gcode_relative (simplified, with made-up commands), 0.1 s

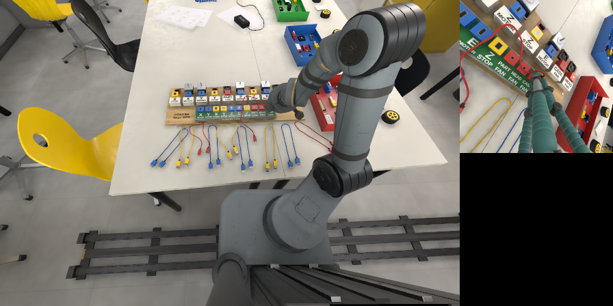R 570 -20 71, 58 3 -81, 81 2 58, 15. Base. Head 0 63. Camera 2 168 699, 45 0 -89, 0 -100 0

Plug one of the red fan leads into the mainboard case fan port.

G91 G1 X0.3 Y0.2 Z-0.3 A0.0 B0.0 C0.0 S0.0
